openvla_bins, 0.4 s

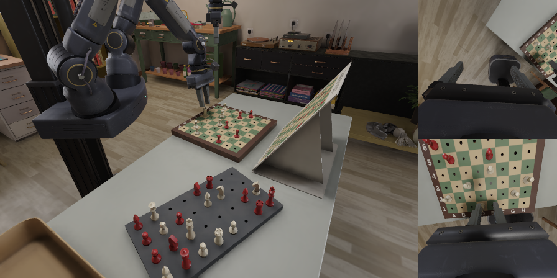R -17 -151 906, 16 88 45, -61 44 -66, 26. L 35 -497 1091, 2 84 54, -2 54 -84, 110. Base. Camera 468, -2 -84 -55

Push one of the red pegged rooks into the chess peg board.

131 164 63 128 128 128 61 128 128 128 128 128 128 255 128 128 128
